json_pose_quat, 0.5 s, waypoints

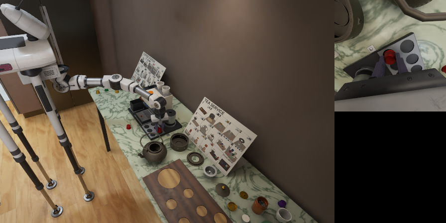R 699 -512 52, 0 0 -100, -96 28 0, 29. Base. Camera 184 -1313 964, 46 64 -62, 83 -55 4
{"arm": {"position": [0.699, -0.512, 0.052], "rotation": [0.002, -0.599, 0.800, -0.001], "gripper": 0.029}, "base": [0.000, 0.000, 0.000]}

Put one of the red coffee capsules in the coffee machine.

{"arm": {"position": [0.702, -0.511, 0.040], "rotation": [-0.001, -0.602, 0.798, -0.004], "gripper": 0.023}}
